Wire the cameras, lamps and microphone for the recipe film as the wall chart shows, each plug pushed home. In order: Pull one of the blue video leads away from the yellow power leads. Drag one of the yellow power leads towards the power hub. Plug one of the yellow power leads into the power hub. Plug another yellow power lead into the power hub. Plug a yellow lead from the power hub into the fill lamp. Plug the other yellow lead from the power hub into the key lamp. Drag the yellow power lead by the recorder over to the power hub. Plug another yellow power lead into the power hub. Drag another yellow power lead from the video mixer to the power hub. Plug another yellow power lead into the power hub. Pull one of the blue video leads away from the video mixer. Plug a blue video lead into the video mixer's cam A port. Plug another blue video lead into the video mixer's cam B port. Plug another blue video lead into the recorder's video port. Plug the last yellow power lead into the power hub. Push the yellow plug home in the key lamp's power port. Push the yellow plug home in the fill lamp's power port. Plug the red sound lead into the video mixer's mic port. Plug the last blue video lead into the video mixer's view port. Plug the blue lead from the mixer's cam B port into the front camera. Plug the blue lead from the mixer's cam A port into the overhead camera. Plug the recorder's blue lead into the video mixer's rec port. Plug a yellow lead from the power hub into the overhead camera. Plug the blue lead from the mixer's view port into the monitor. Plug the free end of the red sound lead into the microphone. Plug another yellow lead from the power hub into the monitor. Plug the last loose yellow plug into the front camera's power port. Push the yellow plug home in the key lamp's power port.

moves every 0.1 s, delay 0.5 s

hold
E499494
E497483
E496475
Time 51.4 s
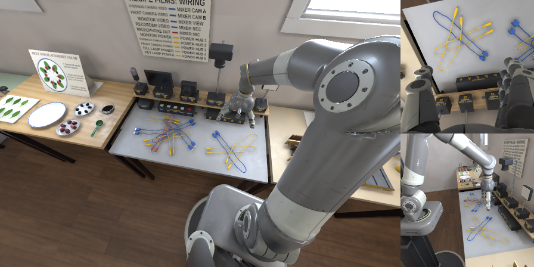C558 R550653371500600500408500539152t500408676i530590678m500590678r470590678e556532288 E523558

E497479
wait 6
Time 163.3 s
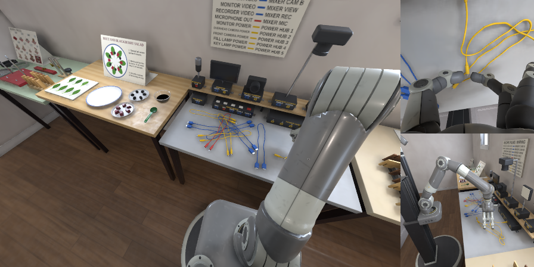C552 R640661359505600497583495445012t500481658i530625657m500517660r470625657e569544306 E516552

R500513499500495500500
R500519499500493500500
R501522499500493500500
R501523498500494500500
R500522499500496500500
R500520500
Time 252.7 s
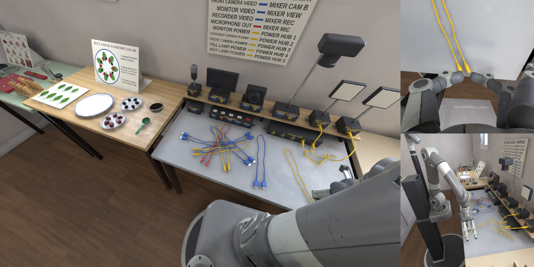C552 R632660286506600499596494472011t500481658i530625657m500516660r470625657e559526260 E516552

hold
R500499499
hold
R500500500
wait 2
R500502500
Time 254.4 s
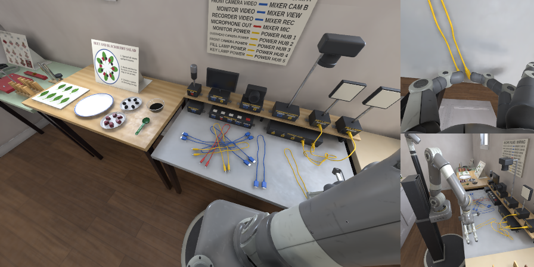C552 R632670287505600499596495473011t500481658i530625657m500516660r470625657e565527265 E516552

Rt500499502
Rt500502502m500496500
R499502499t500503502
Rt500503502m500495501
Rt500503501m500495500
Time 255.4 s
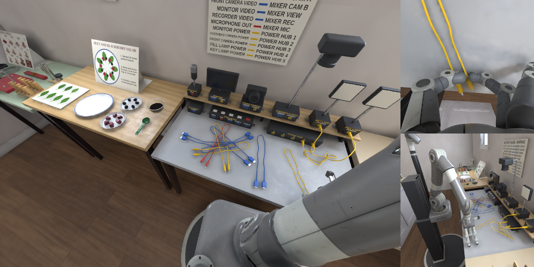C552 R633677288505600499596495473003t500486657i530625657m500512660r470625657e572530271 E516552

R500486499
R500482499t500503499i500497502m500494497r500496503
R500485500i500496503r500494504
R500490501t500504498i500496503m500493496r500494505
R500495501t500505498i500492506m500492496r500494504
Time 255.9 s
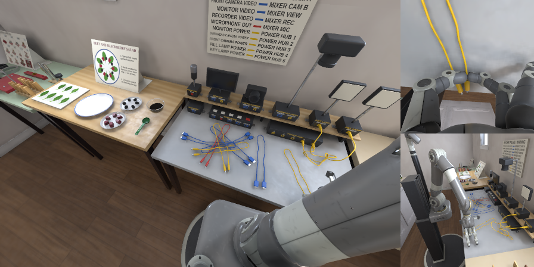C552 R632677287505600499596495473000t500487657i530624658m500509660r470622659e571530271 E516552

Ri500492506r500495504
Rt500506497i500492506m500491495r500493505
Ri500494504m500490494r500494504
R500498500t500507496i500495503m500489493r500494504
R500492500m500488493r500495503
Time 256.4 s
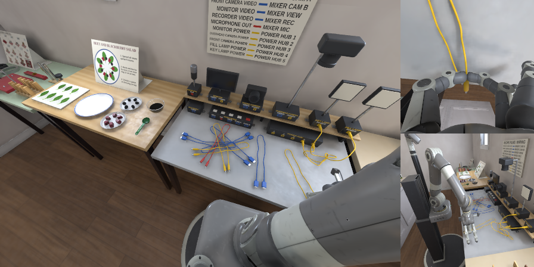C552 R632669287505600499596495473000t500487657i530618662m500508660r470615664e566528266 E516552

R500482500t500508496i500496502m500487493r500495503
R500466500i500495503m500487492r500495503
R500452500t500509495i500494503m500486491r500496502
R500446501500498500500i500496502m500485490
R500448504500495501500t500510494i500499500m500484490r500500499
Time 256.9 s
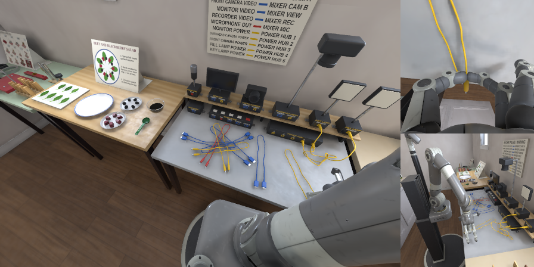C552 R632669287505600499596495473000t500487658i530608670m500508660r470607670e565528266 E516552

R500461509500490501500i500502499r500502499
R501476514500484500500t500511494i500503498m500483489r500504498
R501489520500478500500t500511493i500504498m500482488r500504498
R501497524501473500500m500481488r500503498
R501501529501467500500t500512492m500480487
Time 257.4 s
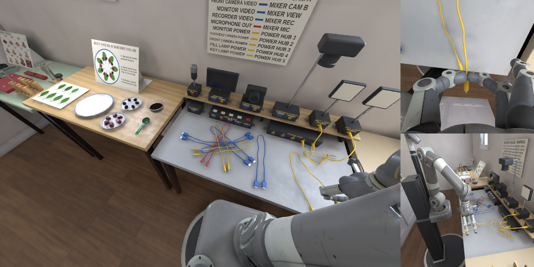C552 R632646288506600500597494475000t500488658i530601673m500508660r470601673e553525254 E516552

R501500532502463500500
R501500535502460501500t500513492m500479486
R502500536502459501500
R502500537503458501500t500514491i500499500m500478484r500499501
R501500537503458501500
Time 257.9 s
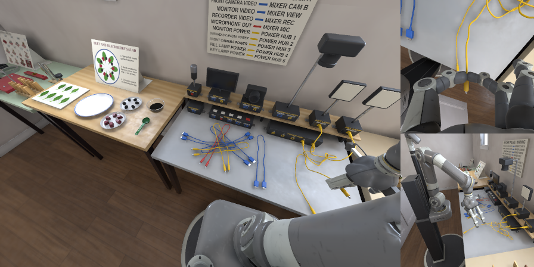C552 R633636298506600503599494516000t500488658i530606671m500508660r470605671e550525252 E516552

R501500537503458501500t500515490i500498501m500476483r500498501
R502500537502458501500
R503500537502458502500t500516490m500475482r500498501
R502500537501458502500t500516489i500498501m500474481r500498501
R502500537501459502500
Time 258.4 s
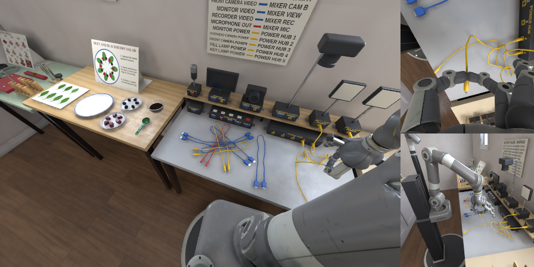C552 R633636318499600509558493581000t500488658i530605671m500508661r470606670e558526262 E516552

R501500537501459502500t500517489i500498501m500473480r500498501
R502500536500460502500
R502500535500462502500t500518488i500498502m500472479r500498501
R501501531500466502500t500518487i500498502m500471478r500498502
R500502526500471501500t500519487i500497502m500470477r500497502
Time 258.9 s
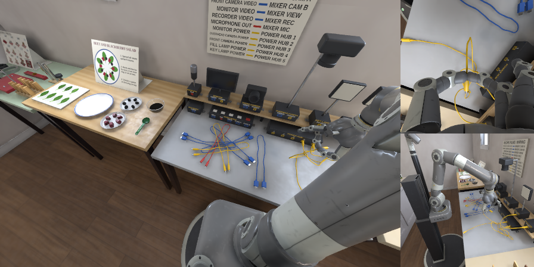C552 R634636339489599506480492598000t500488658i530603672m500508661r470603672e568530277 E516552

R500511521500477500500
R500523515500483500500t500519486m500469476r500497501
R500539510500490501500t500520485i500498501m500468474
R501551505500495500500
R501557502t500521484i500498501m500467473r500499501
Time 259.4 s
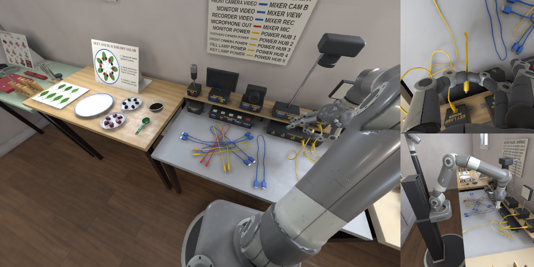C552 R635636357484599495421490560000t500488658i530601674m500508661r470601673e580539291 E516552

R500554501501499499500
R500539500i500498501m500466472r500498501
R500523499
R500509499
Rt500521485i500498501m500468474r500498501
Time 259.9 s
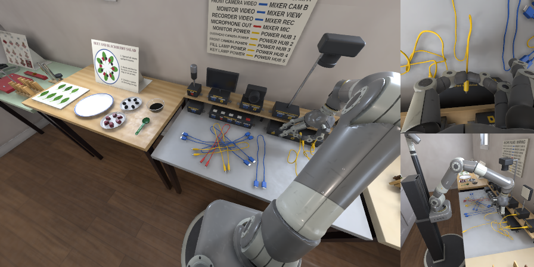C552 R635656364484598490409489540000t500489659i530598675m500508661r470598675e586547301 E516552

R500500500t500518488i500496501m500472479r500495502
Rt500514490i500494502m500476483r500492503
Rt500511493m500481488r500494502
R500500500500499500500r500499500
R501500501500498501500i500501500r500503499
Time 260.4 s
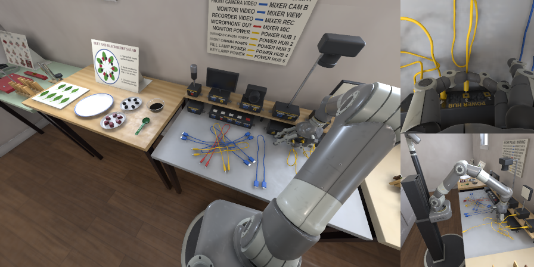C552 R635671364485598491408490539000t500489659i530596676m500508661r470596676e591552305 E516552

R502500502500497501500
R503500502500496500500i500503499r500504499
R503500502500497500500
R502500503500498500500
R501502504
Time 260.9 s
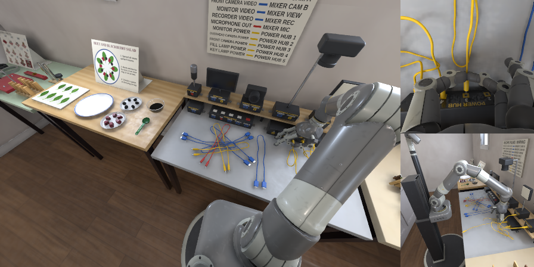C552 R635671364485598491408490538000t500488659i530591678m500508661r470589678e591552305 E516552

R501504504
R501505504
R501504504
R500502503
R500501504500499500500t500513491i500501499m500478485
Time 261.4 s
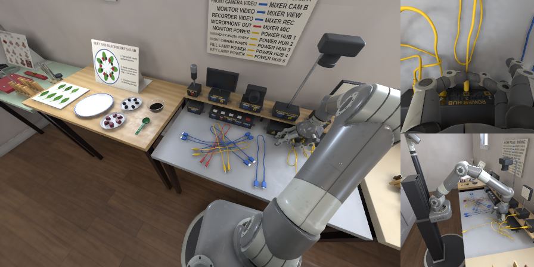C552 R636672365485598490406489533000t500488659i530593677m500508661r470594677e592554306 E516552

R500500505500497500500t500515489m500475482r500501499
R500498505500496500500t500517487m500472479
R500497506500496500500t500519486m500470476
R500496507501495500500t500521484m500467473
R499496508501496500500t500522483m500466471
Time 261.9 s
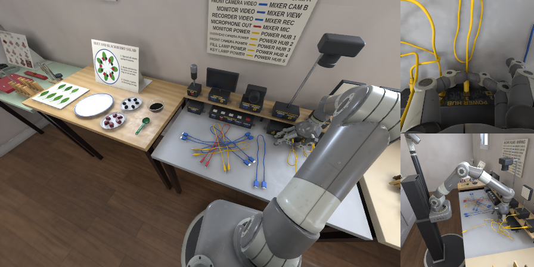C552 R637673367485598490406489533000t500488659i530594677m500508661r470594677e593556308 E516552

R499496509500497500500
R500497510
R501498510
R501499508
R501498509501499499500
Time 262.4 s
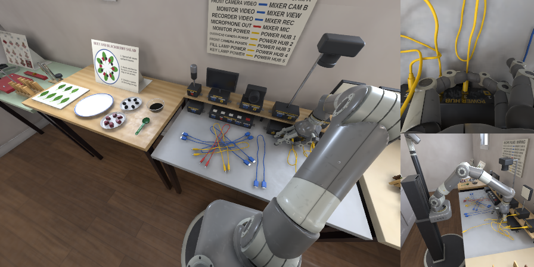C552 R637673368486598489404489527000t500488659i530594676m500508662r470595676e593556309 E516552

R501498510
R501498511
R502498513
hold
R502498514
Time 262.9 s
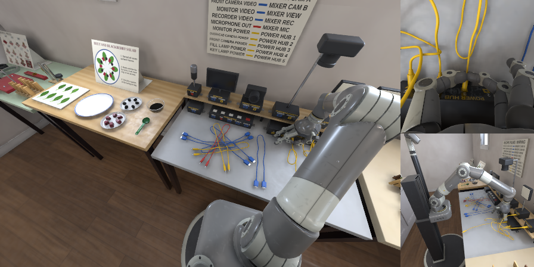C552 R637672370485598488404489526000t500488659i530594676m500508662r470595676e593557310 E516552

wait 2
R501498512
R501499509
R499499505
R498499502
R497499500
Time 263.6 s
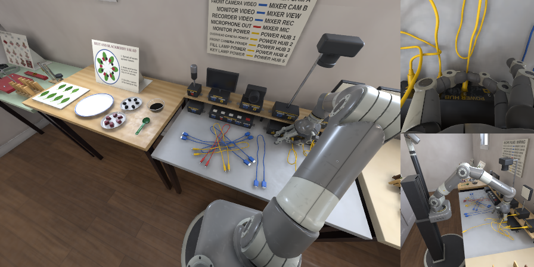C552 R637672370486598488404489526000t500488659i530594676m500508662r470595676e594558311 E516552

R497499498
hold
R497500498
hold
hold
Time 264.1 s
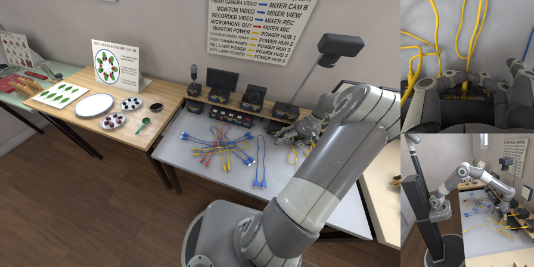C552 R637672369486598489404489526000t500488659i530594676m500508662r470595676e593556309 E516552

R498499501
R499500503
R500500504
R501499505
R500499503
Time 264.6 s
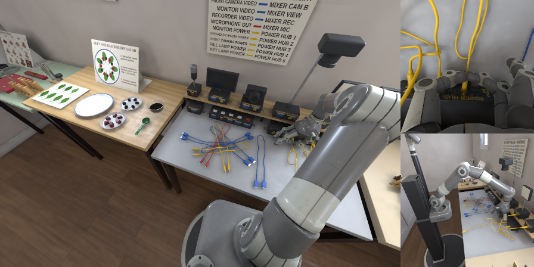C552 R637672368486598489404490525000t500488659i530594676m500508662r470595676e592556308 E516552

R499499501t500522483
R498499500t500516488i500508496m500474480r500507497
Rt500503495i500520489m500493492r500517491
Rt500494499i500524486m500507498r500523487
Rt500493499i500521486m500509498r500516489
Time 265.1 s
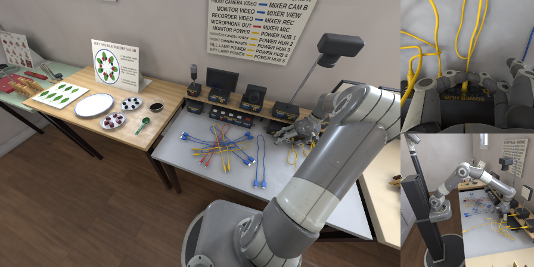C552 R637672369486598489404489526000t500488659i530594676m500508662r470595676e593557309 E516552

Rt500493500i500513490m500510500r500515489
Ri500508494m500506501r500509492
Rt500498500m500502501r500507494
R500499500
R500495498t500501500m500499500r500505496
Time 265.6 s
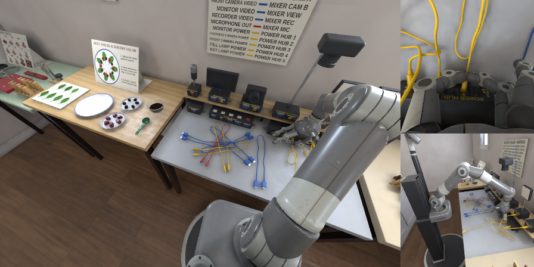C552 R636672369486598489404489525000t500487658i530611668m500508660r470609669e593556308 E516552

R499490495r500505496
R496484489
R493483483r500501499
R491488479
R492495479
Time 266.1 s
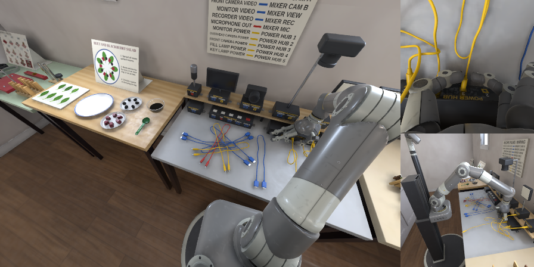C552 R636672369486598489404489525013t500481658i530624657m500517660r470621661e593556308 E516552

R494498484
R496499490
R498500495
hold
hold
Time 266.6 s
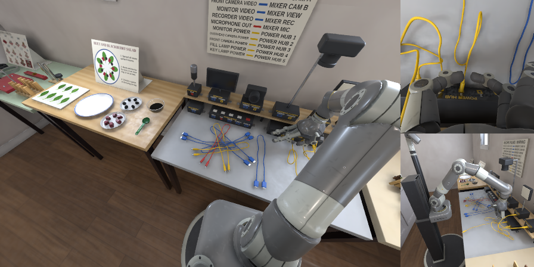C552 R634665362487599489404490525012t500481658i530624658m500517660r470624658e589549302 E516552

hold
R499492500
R499483500
R497474499
R494470498
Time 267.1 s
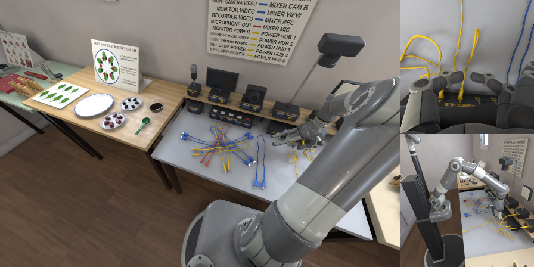C552 R632665357486598489404489525012t500481658i530624658m500517660r470623658e587546299 E516552

R486475499500500500500
R475485501501501500500
R462493506
R451497511501501499500
R441500517501501499500
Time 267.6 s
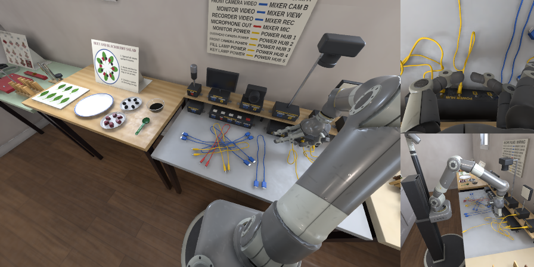C552 R631656356486599489404489525012t500481658i530624658m500517660r470623658e585544296 E516552

R434500521502501499500
R431500525502501499500
R431500527502502499500
R432500530503502499500
R433500532503501499500
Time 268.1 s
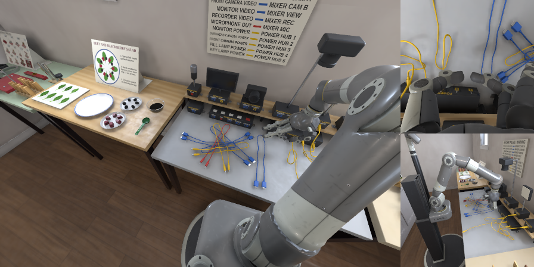C552 R611650360488599492404490526012t500481658i530624658m500517660r470623658e575537291 E516552

R435499535503501499500
R436500539503501500500
R438500541503501500500
R440500542503501499500
R447502540502501499500
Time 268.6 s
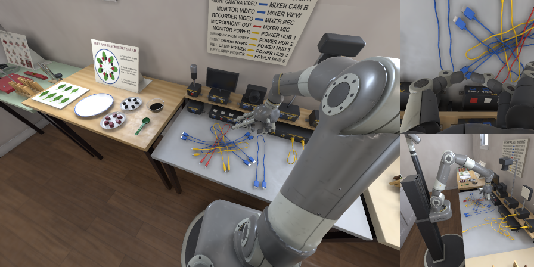C552 R573650375490599496405492529012t500481658i530624658m500517660r470623658e563534292 E516552

R456506536502501499500
R469514530
R480521523502500500500
R490521514
R497515507
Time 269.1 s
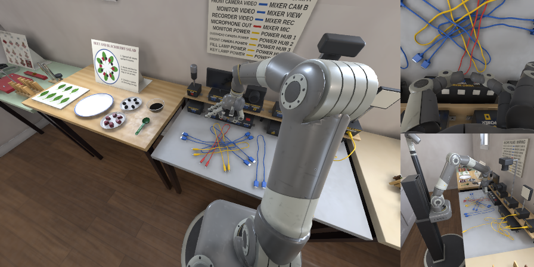C552 R535650399493600500405493531012t500482658i530624658m500517660r470623658e552543309 E516552

R501507503
hold
hold
R501500499501500500500
hold
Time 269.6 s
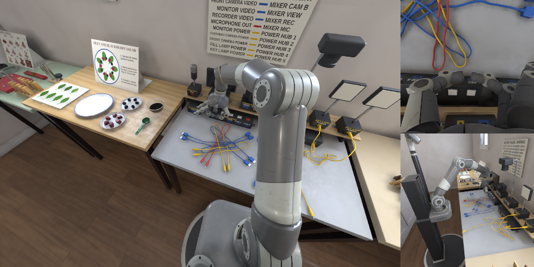C552 R524659409494600501405494532012t500482658i530624658m500517660r470623658e547551319 E516552

hold
R501502500
R501506500
R501513500
R501519501
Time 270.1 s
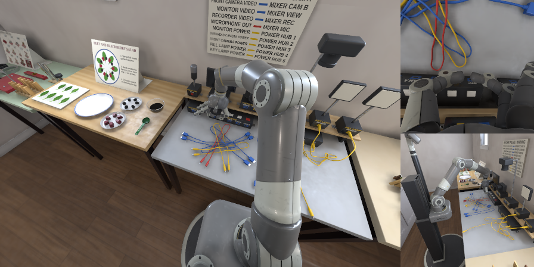C552 R525660410494600502405493532012t500482658i530624658m500517660r470623658e547551320 E516552

R501522501
R500523500
R500522500
R500521500
R500515500
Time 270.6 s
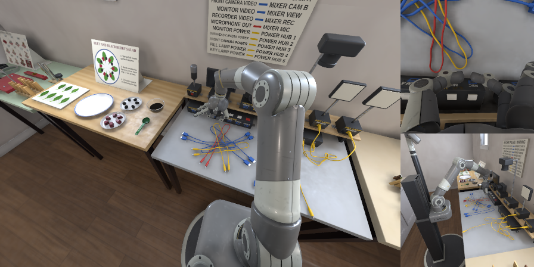C552 R525664410494600502405493532012t500482658i530624658m500517660r470623658e547552321 E516552

R500508500
hold
Rt500504500m500496500
Rm500495500
Rt500504500
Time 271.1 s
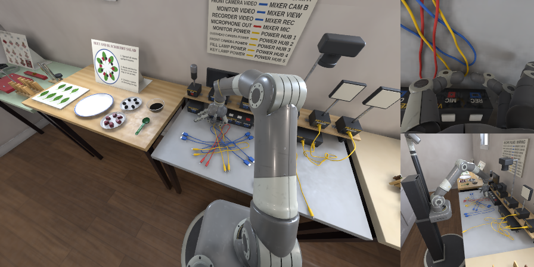C552 R525676410494600502405493532012t500482658i530624658m500517660r470623658e547557325 E516552

Rt500504500m500495500
Rm500495500
Rt500504500m500495500
Rm500495500
Rt500504500m500494499
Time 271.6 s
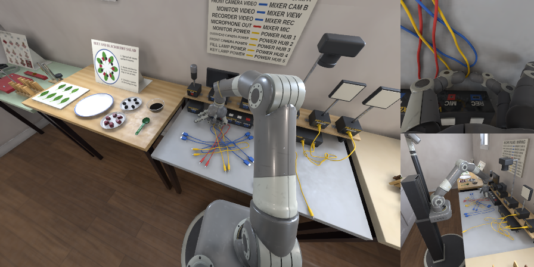C552 R525677410494600502405493532006t500484657i530624658m500513660r470623658e547557326 E516552

Rt500504500m500494499
Rt500503498i500501499m500493496r500501499
Rt500512492i500498502m500480486r500498502
Rt500519486i500494505m500470475r500494505
R500500500t500521485i500491507m500467472r500491507
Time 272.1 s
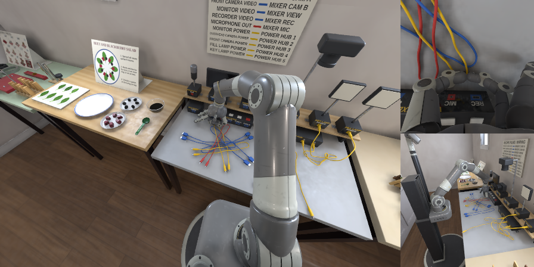C552 R525677410494600502405493532000t500487658i530624658m500508661r470623658e547557326 E516552

R500494500i500490508r500491507
R500486499t500521485i500493505r500493505
R500479498i500497502r500497502
R502473497i500498501
R504464494i500497502m500467472r500501499
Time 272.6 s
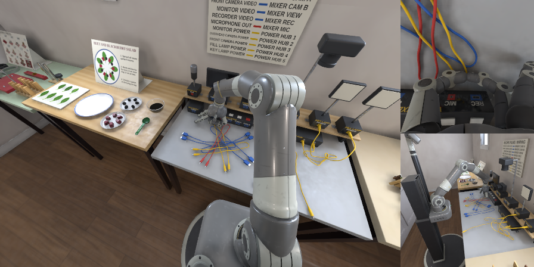C552 R525677410494600502405493532000t500488658i530619662m500506661r470619662e547557326 E516552

R506455490i500496502
R508449488i500495503
R508447487
R507449483i500496502r500504497
R506451478
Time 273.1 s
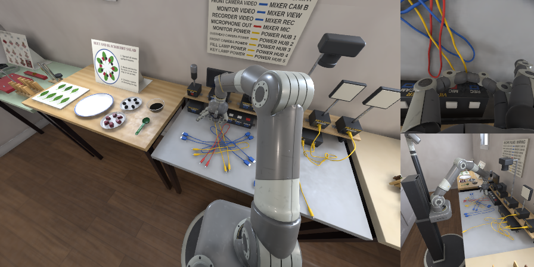C552 R526667409494600503405493532000t500489658i530609670m500507661r470606672e548553322 E516552

R506451470502500500500i500497501
R506450464504500501500i500497501
R506449462507500501500i500496502
R506451464509501501500i500495502
R505451465510500501500
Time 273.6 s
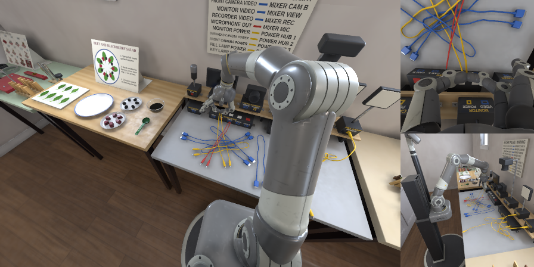C552 R530639401493600503405493532000t500489658i530603673m500507661r470603674e549542307 E516552

R506450465512500501500i500497501
R503445474512500502500
R499438490513500502500
R495437510510500501500
R491441525505500501500
